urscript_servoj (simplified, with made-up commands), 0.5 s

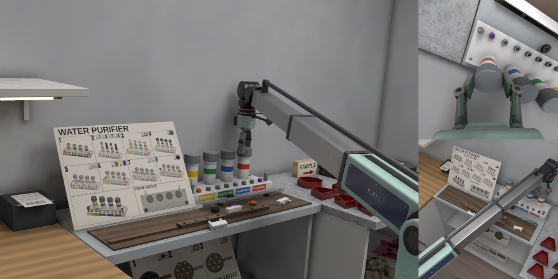R joints 20 101 282 282 0 -101 -47, 992 -350 144, 0 0 -100, -45 89 0, 55. Torso joints 546. Base. Camera -327 943 495, 75 -64 -17, -64 -77 6
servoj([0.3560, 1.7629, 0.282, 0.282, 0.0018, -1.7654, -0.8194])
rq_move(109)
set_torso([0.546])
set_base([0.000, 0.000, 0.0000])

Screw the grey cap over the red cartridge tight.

servoj([0.3548, 1.7617, 0.282, 0.282, -0.0049, -1.7620, 0.4837])
rq_move(135)
